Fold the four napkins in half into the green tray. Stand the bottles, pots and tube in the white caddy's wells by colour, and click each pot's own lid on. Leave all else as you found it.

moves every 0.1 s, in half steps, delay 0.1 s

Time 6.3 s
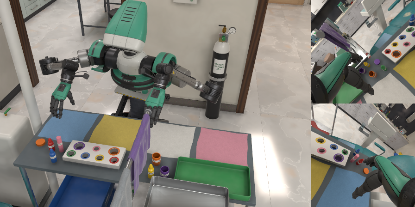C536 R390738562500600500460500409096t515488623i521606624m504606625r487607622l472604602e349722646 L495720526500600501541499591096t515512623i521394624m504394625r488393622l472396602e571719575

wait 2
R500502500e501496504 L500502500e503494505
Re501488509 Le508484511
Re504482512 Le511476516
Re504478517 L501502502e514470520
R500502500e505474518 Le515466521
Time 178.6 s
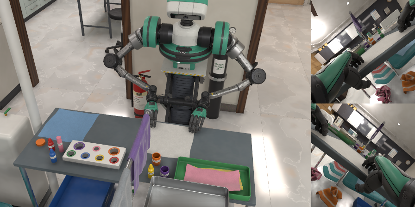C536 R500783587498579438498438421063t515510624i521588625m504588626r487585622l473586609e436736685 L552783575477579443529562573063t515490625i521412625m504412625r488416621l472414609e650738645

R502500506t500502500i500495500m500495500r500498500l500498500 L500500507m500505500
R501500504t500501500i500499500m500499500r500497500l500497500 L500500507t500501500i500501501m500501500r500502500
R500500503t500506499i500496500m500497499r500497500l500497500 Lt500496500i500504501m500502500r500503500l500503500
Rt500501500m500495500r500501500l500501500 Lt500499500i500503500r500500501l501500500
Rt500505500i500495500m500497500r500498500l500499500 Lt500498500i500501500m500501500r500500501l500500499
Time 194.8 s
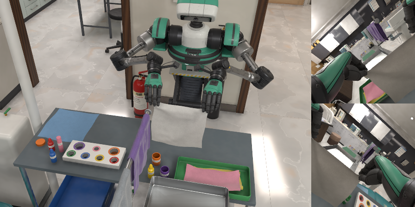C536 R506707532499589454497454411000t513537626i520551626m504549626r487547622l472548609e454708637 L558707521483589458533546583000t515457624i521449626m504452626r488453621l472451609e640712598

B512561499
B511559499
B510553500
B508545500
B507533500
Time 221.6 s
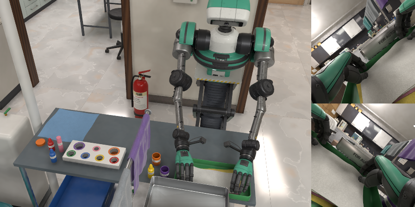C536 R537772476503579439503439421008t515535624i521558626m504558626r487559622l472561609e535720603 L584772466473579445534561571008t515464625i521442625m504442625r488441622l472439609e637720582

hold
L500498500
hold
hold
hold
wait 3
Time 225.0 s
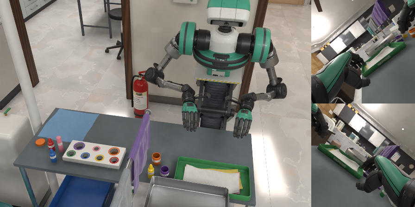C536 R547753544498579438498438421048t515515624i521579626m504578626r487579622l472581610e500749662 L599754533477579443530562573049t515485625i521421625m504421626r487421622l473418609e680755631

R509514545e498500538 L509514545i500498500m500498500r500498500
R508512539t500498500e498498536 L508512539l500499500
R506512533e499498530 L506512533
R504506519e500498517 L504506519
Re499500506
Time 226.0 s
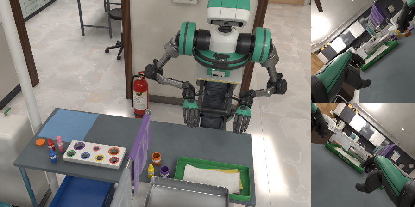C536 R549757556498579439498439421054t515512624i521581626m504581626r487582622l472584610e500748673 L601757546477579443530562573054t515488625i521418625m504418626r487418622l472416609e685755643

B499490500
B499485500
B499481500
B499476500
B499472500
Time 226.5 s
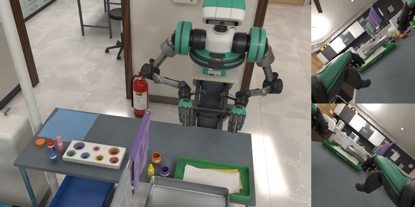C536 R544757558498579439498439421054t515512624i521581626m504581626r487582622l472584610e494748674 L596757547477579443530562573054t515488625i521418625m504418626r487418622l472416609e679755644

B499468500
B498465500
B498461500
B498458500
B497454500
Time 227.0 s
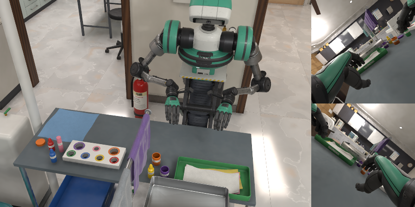C536 R527757562498579439498439421054t515512624i521581626m504581626r487582622l472584610e477748679 L579757551477579443530562573054t515488625i521418625m504418626r487418622l472416609e662755649

B497451500
B498448501
B498446501
B497444500
B497442500
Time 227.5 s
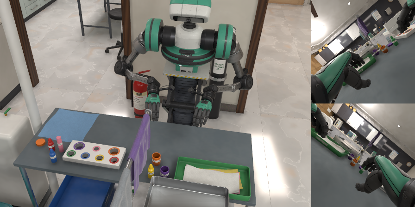C536 R499757570498579439498439421054t515512624i521581626m504581626r487582622l472584610e452748685 L551757559477579443530561573054t515488625i521418625m504418626r487418622l472416609e637755655

B497440500
L498498501 B497438500
B496437500
B496436500
B497436500
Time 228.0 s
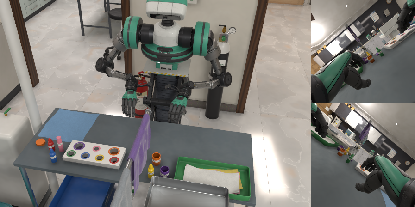C536 R468757578499579439498439421054t515512624i521581626m504581626r487582622l472584610e421748693 L519757567477579443530561573054t515488625i521418625m504418626r487418622l472416609e606755664

B497436501
B497436501
B497436500
B497437500
B497439500
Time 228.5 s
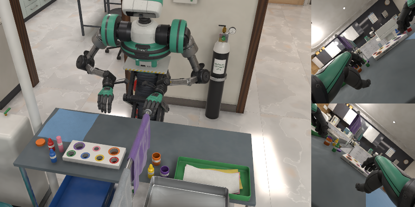C536 R435757587499579439498439421054t515512624i521581626m504581626r487582622l472584610e388748702 L487757576477579443530562573054t515488625i521418625m504418626r487418622l472416609e573755672

B497440500
B497441500
B497443500
B497445500
B497448500
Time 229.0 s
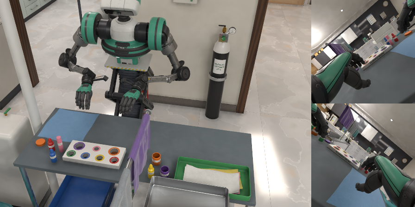C536 R405757594499579439498438421054t515512624i521581626m504581626r487582622l472584610e357748710 L457757584477579443530562573054t515488625i521418625m504418626r487418622l472416609e543755680

B497451500
B498454500
B498456501
B498460501
B498464500
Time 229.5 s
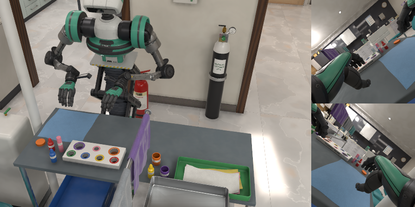C536 R381757601499579439499439421054t515512624i521581626m504581626r487582622l472584610e333748716 L433757590477579443530561573054t515488625i521418625m504418626r487418622l472416609e518755687

B499468500
B499471500
B499476500
B499480500
B499484500
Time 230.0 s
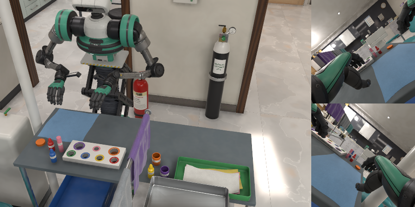C536 R366757604499579439498438421054t515512624i521581626m504581626r487582622l472584610e317748720 L418757594477579443530561573054t515488625i521418625m504418626r487418622l472416609e502755691

B499488500
B499493500
hold
hold
R503500500 L503500500
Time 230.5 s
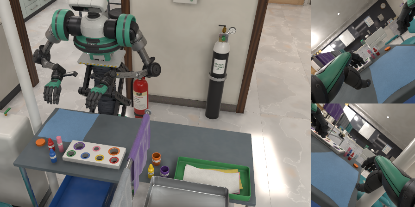C536 R362757606499579438498438421054t515512624i521581626m504581626r487582622l472584610e311748722 L414757595477579443530562573054t515488625i521418625m504418626r487418622l472416609e497755693

R499502508 L503504505
R496506515 L504506512
R495508521 L505508518
R494510523500502500500 L508512519
R494514523 L508516519
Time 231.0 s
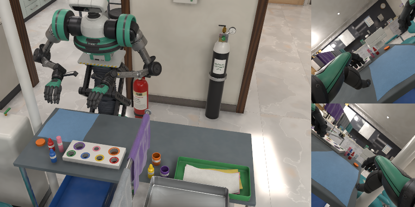C536 R361758608499579438499438421054t515512624i521581626m504581626r487582622l472584610e311748725 L415758597477579443530561573054t515488625i521418625m504418626r487418622l472416609e498755695

R496518525 L509520520
R496522525 L508522521
R497524524 L507524520
R500526522 L505528518
R504530519 L505532518
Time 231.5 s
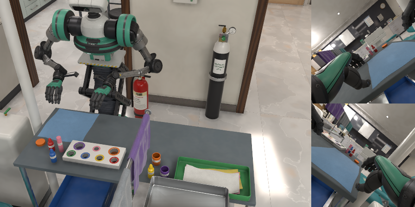C536 R360764615498579438498438421054t515512624i521581626m504581626r487582622l472584610e311746732 L417764603477579443530562573054t515488625i521418625m504418626r487418622l472416609e499753703

R504534517 L503534515
R504536512 L501534509
R502536506e510504510 L501534504
R501536502e509506506 L501534502
R499534498e512506504 L499532498
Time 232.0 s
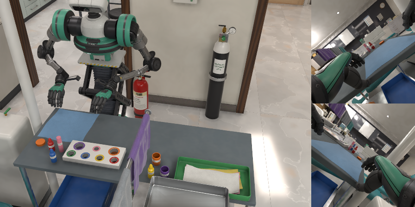C536 R361773619498579438498438421054t515512624i521581626m504581626r487582622l472584610e314747738 L417773606477579443529562573054t515488625i521418625m504418626r487418622l472416609e497753710

R499532498e513508505 L499530498
R498528497e514506502 L499526498
R499526496e510506500 L499524498
R500520497 L499520496
R500518500 L499518498
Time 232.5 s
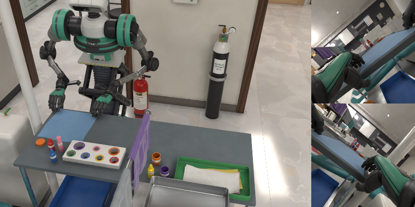C536 R361780618498579439498438421054t515512624i521581626m504581626r487582622l472584610e317749739 L417780605477579443529562573054t515488625i521418625m504418626r487418622l472416609e494754713

hold
hold
hold
R500504500 L501506502m500502500
R501504502m501499499 L501506504i500502501
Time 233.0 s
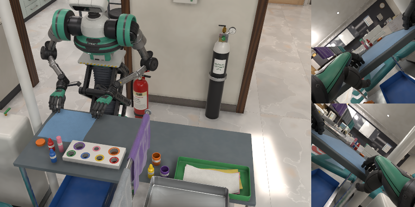C536 R361782618498579438498438422056t515512624i521583626m504583626r487582622l472584610e318749739 L417782605477578442529562573056t515488625i521417625m504417625r487418622l472416609e492755714

R501504504 L502506506i500503501
R502504506 L503504508m501504500
R503504508i499497499m500498500 L501504509i500505500
R503502508i499496499m500497500 L501504509i500506500m501506500
R503502508i499495500m500496500 L501504509i500507499m500506499
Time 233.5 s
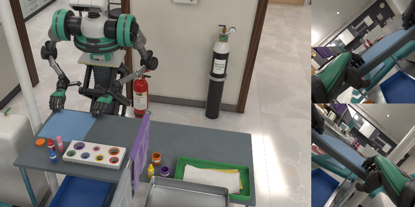C536 R361782619498579438498438421057t515512624i521584625m504584625r487582622l472584610e319749740 L418782607477578442529562573057t515488625i521415626m504415626r487418622l472416609e492754715

R501502509i500495500 L501504509m500507499
R501502509m500495500 L502506510i500507500
R501502509 L502506510i500506500m500507499
R503504508i500495500 L502506510
R503504508i500495500m500495499 L502506510i500507500m500508499
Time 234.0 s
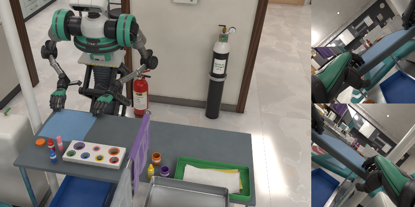C536 R361782621498578438498438422056t515512624i521583625m504583626r487582622l472584610e319749742 L418782608477578442529562573057t515488625i521417626m504416626r487418622l472416609e492754717

R503504508 L502506510i500507499m500508498e510496503
R501504509i501494500m500495499 L502506510i500508499m500509498
R501504509 L504506512
R502504510m500495499 L504506512
R502504510 L502506510m500508499
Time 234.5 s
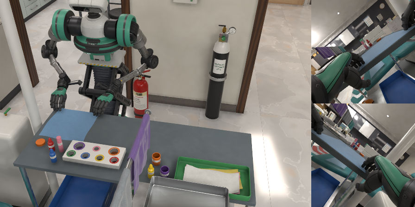C536 R362782622498578438498438422056t515512624i521583625m504582625r487582622l472584610e319748743 L418782610477578442529562572055t515488625i521418625m504418625r487418622l472416609e493753719

R503504508i500494500 L502506510
R503504508m500495500 L502506510
R501504509 L502508510
R502506510 L502508510
R501506509i499495500 L504506512
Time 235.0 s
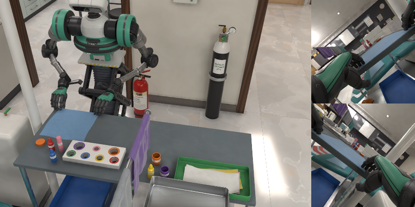C536 R362782624498578438498438422055t515512624i522582625m504582626r487582622l472584610e319748745 L419782612477578442529563572055t515488625i521418625m504418625r487418622l472416609e493752721

R503504508 L504506512
R501504509m500494499 L502506510m501508499
R502506510 L502508510i499506500
R501506509 L502508510
Lm500509499
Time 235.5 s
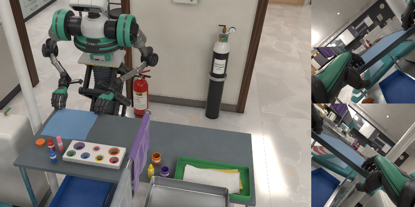C536 R363782625498578438498438422056t515512624i521582626m504582626r487582622l472584610e319747746 L419781614477578442529563572055t515488625i521418625m504417625r487418622l472416609e493751723

Ri500494499
hold
Li500506500
R501506504m501494498
R502506506 L502508506i501506500
R503504508 L503508508m500510498
R504504509m500494499 L503506508
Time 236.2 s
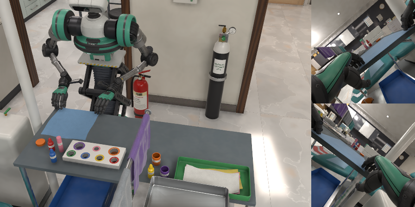C536 R363782626498578438498438422055t515512624i521582625m504582625r487582622l472584610e319747747 L419781615477578442529563572055t515488625i521418626m504417626r487418622l472416609e492751724

R505504511 L503506508
R505504511i500495500 L501508509
R504504509 L502508510m501509498
R503504508m500495500
R503504508 L503506508
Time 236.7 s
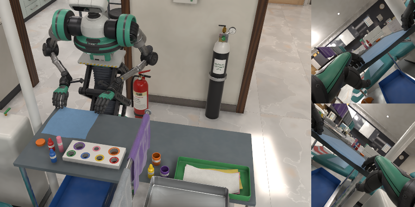C536 R363782628498578438498438422055t515512624i521582625m504581625r487582622l472584610e320747748 L420781616477578442529563572055t515488625i521418626m504418625r487418622l472416609e492750726

R502504506
hold
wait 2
Ri501496500m501495499 Li499505499
R500500503 L501502502
R501494502 L501496502
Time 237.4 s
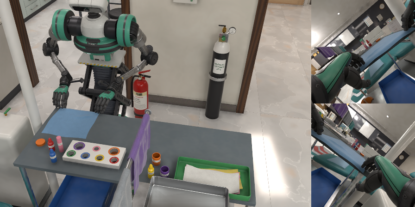C536 R364781628498578438498438422055t515512624i521581625m504581625r487582622l472584610e320747749 L420781616477578442529562572054t515488625i521419625m504419625r487418622l472416609e492750727

R501490494t500498500i500499500m500499500r501503500l500502500 L499492496t500502500i500501500m500505499r500498500l500498500
R501490484i500502500 L496494488i500498500m500502499
R504494475t500496500i499507500m500506500r500504500l500503500e498512472 L492496479t500504500i500493501m500496501r500496500l500496500
R506500467m500506500e501516467 L487500470i500493500m500491501
R505502462m500505500e506518464 L484500467m500492501
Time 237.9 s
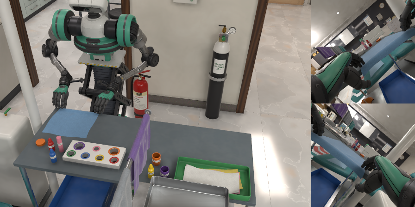C536 R364780625498579439498439421059t515509624i521583625m504582625r488585622l472588609e319748746 L419780614477579443529562573056t515491625i521418626m504421625r487415622l472412609e494751723

R505502462i500502500e509516467 L484500467
R505502469e507514471 L488502472m500498500
R503500476e504510478 L490500478
R501498484t500503500i500499500r500498500l500498500e502506486 L495500486t501498500i500502500m500501500r500502500l500503500
R500496493t501509500i500496500m500498500e500502493 L498496494t501492500i500505500m500502500
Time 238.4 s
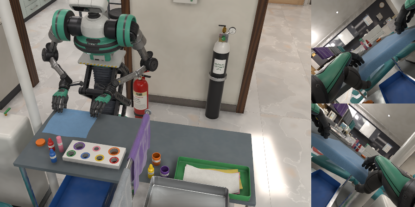C536 R365780616498579439498439421063t515508624i521586625m504585625r487586622l472588610e321752737 L415781606477579443529562573062t515492625i521415625m504415625r487414622l472411609e492755714

Rt500505500i500495500m500495500r500496500l500497500e499498498 Lt500496500m500504500r500505500l500504500
R501496504t500504500i500497500m500498500r500494500l500495500 L502496503t500496500m500502500r500507500l500506500
R500496507t500501500i500498500m500499500r500498500l500499500 L502496506t500499500i500502500m500502500r500502500l500503500
R500496507t500499500r500496500l500496499 L502496506i500501500m499500500r500504500l500504500
R500496507t500505500i500497500m500498500r500496500l500496499 L502496506t500495499i500503500m500502500r500504500l500504500
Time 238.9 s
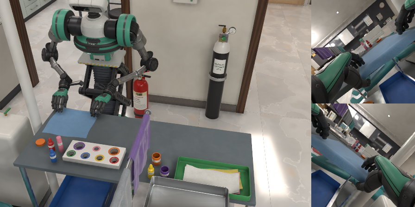C536 R365780617498579439498439421052t515514624i521581625m504582625r487581622l472583610e320751737 L415780606477579443529562573052t515486625i521420625m504418625r487420622l472419609e492755713

R500496507t500501500i500498500r500498500l500500499 L503496508t500499500i500502500m500502500r500502500l500503500
R500496507t500504500i500495500m500495500r500496500l500497500 L503496508t500496500i500505500m500505500r500504500l500503500
R500496507t500504500i500495500 L502496506t500496500i500505500m500505500
R500496507i500495500m500495500r500494500l500494500 L502496506m500505500r500505500l500504500
R502496506t500504500i500495500m500496500l500496500 L502496506t500496500i500504500m500505500
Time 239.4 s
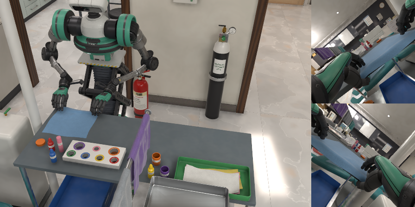C536 R366779619498579439498439421044t515518624i521576625m504578625r487575622l472577609e320751739 L416779608477579443529562573043t515482624i521425625m504423625r487425622l472423609e493754715

R502496506t500504500i500495500m500496500r500495500l500495500 L502496506t500497500i500504500m500505500r500504500l500505500
R501496504t500504500i500496500m500496500 L503496505t500496500i500504500m500505500r500503500
R498496504t500504500i500495500m499496500r500496500l500495500 L502496503t500496500i500504500m500505500r500505500l500505500
R500498503t500504500m499496500 L502498503t500496500i500504500m500505500l500503500
R501498504t500505500i500495500m500496500r500495500l500495500 L501498504t499496500i500504500m500505500r500505500l500504500
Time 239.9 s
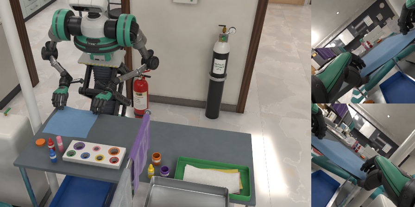C536 R366778620498579439498439421029t515525625i521567625m504571625r487568622l472569609e320750740 L416778609477579443529562573029t516476624i521432625m504432625r487432622l472431609e494754716

R501496504t500505500m500496500 L502496503t499496500i501504500m500504500r500503500
R500496503t499505500i500495500m500496500r500495500l500496500 L502496503t500496500i501504500m500505500r500504500l500504500
R500496503t499504500m500496500 L502496503t500496500i500504500
R501498504t500505500i500495500m500496500r500496499l500496500 Lt500496500i500504500m500505500r500505500l500505500
R501498504t500504500m500495500 L500498503t500496500i500504500
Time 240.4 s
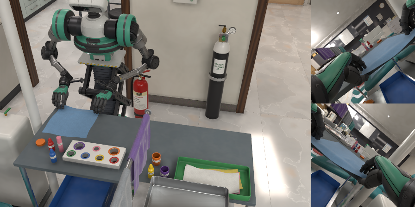C536 R366777621498579439498439421017t515531625i521561626m504565625r487562622l472564609e319750740 L417777610477579443529562573017t515470624i521438625m504438625r487438622l472436609e494753717

R500498503t500505500i500496500m500495500r500496500l500496500 L501498504t500496500i500504500m500504500r500504500l500504500
R500498503m500495500 Lt500496500i500504500
R500498503t500505500i500494500m500495500r500495500l501495500 L501498502t500496500i500504500m500505500r500506500l500505500
R500498503t500505500i500494500m500495500r500495500l501495500 L501498502t500495500i500505500m500505500l500505500
Rt500505500i500493499m500495500r500495500l500495500 L501498502t500495500i500505500m500505500r500506500l501505500
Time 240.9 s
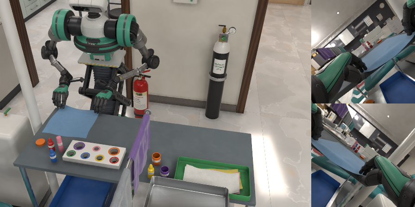C536 R366776622498579439498439421002t515539625i521554626m504556625r487555622l472557609e319749741 L417777611477579443529562573003t515463624i521444625m504445625r487445622l472443609e495753717

Rt500506500i500493498m500495500r500495500l500495500 Lt500495500i500506500m500505500r500506500l501505500
Rt500507499m500495500r500494500l500495500 Lt500494500i500507499m500505500r500505500l500505500
Rt500507499m500495500l500496500 Lt500492499i499502499m500505500l500504500
Rt501507498i499496499m500498499l500497500 Li499505498m500501499
R500500500t501514495i499493497m501496497 Lt500487496i499510497m500503498
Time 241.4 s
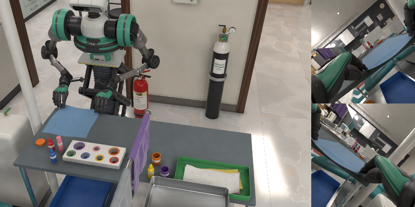C536 R366776622498579438498438421000t515540626i521552626m504552627r487548622l472550609e319749741 L417776611477579443529562573000t515462626i522446627m504451626r487452622l472450609e495752717

Rt502522492i499487495m501493496 Lt502480493i499513495m500505497
Rt503524492i499487495m501492497 Lt502476491i498515494m501506497
hold
Lt501480492i499516494
hold
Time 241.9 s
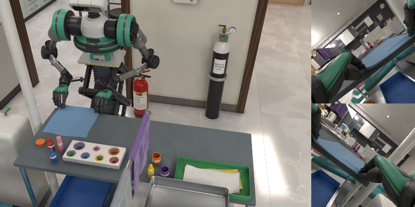C536 R365776622498579438498438421000t515542626i522552626m504552627r487547622l472549609e319749741 L417776611477578443529562573000t515458625i520445627m505452625r487453622l472451609e495753718

hold
hold
R502490496 L500494497
R503480490 L501482492
R502472486500502500500 L502474489t500481492
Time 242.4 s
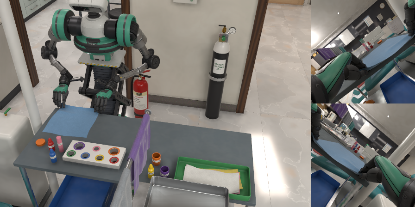C536 R366775622498579439498439421000t515543626i522552626m504552627r487547622l472549609e319749741 L417775611477579443529562573000t517458625i523446627m505452625r487453622l472451609e495753717

R502468486 L502470486
R503464483 L503466483
R503464481 L502462479502500499500
R506462477e492504464 L504462478e518500453
R506460474 L506460474e517498451
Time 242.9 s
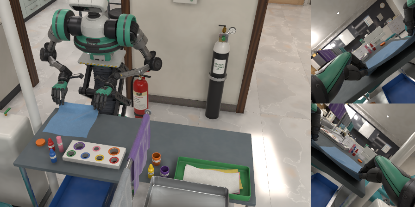C536 R366766617498579439497439421000t515543626i522552626m504552627r487547622l472549609e318750736 L418767606477579444530561574000t516458625i523447627m505452625r487453622l472451609e499753709

R507458471 L508458470e514498451
R508456470502500499500 L507456468503498500500e510496449
R510454466503500500500 L508454465e508494445
R508452463503500500500 L508454463502500499500e507492444
R509454460504500499500 L509454460503500498500
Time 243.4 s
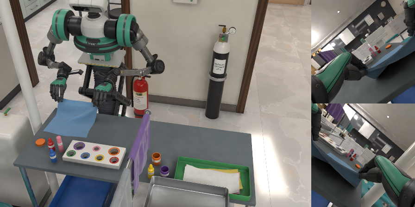C536 R369755609497580440497440420000t515543626i522552626m504552627r487547622l472549609e318752723 L420755598478580445529560575000t516458625i523447627m505452625r487453622l472451609e502752696

R510452459 L509452457
R510450459504500499500 L509450457502500499500
R509450457 L510450459503500498500
R509448457503500500500 L507448458504500499500
R509448457503500500500 L507448458504500499500
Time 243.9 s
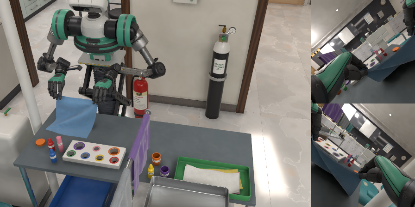C536 R371743598498582442497442418000t515543626i522552626m504552627r487547622l472549609e322753706 L422743587479582447530557576000t516458625i523447627m505452625r487453622l472451609e503749680

R507448458504500499500 L509450457
R506450457504500499500e512480430 L508450455503500498500
R509450457504500499500 L506452457504500499500
R507452458504500499500 L505452458504500499500
R507452458504498499500 L506452459504500499500
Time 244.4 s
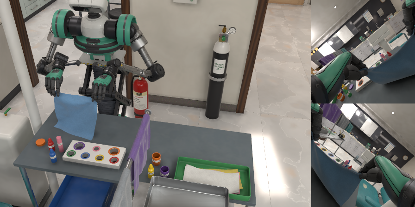C536 R373731587498584446497446416000t515543626i522552626m504552627r487547622l472549609e327749688 L424731577480584450531554578000t516458625i523447627m505452625r487453622l472451609e501744665

R506454459504498499500 L506452459503500498500
R505454462504500499500 L505456462503500498500
R504456463504500499500 L504458463505500497500
R503460466504500499500 L503460466504500499500
R501462467504500499500 L503462469504500499500
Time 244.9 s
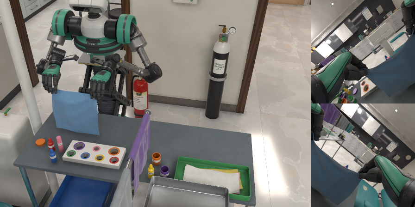C536 R375719577498586450497450414000t515543626i522552626m504552627r487547622l472549609e332742673 L425720566482587454532550581000t516458625i523446627m505452625r487453622l472451609e497738652

R501464470e498460462 L501464470
R502466472503500500500e486452466 L500466473503500498500
R499470474e491458470 L500470476
R498470477503500500500e494462475 L500472476502500499500
R501476480504500499500e492464479 L501476480503500500500
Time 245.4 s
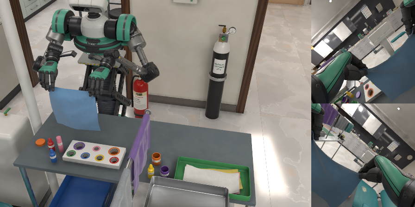C536 R375710568498588453497453412000t515543626i522552626m504552627r487547622l472549609e332731663 L426710558483589457533546582000t516458625i523446627m505452625r487453622l472451609e493731644

R500478483e492466481 L500478483
R499488491 L500486490502498499500
hold
hold
R501498502
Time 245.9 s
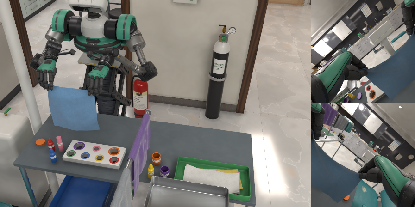C536 R375706565498589455497455411000t515543626i522552626m504552627r487547622l472549609e331725660 L426707555484590459533545583000t516458625i523446627m505452625r487453622l472451609e490728640

hold
hold
hold
hold
hold
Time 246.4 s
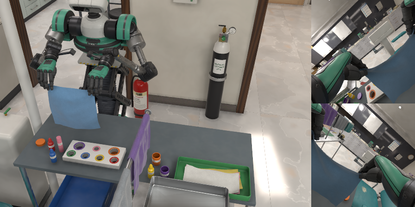C536 R375706565498589455497454411000t515543626i522552626m504552627r487547622l472549609e331725660 L426707555484589458533545583000t516458625i523446627m505452625r487453622l472451609e490728640

hold
hold
hold
hold
hold
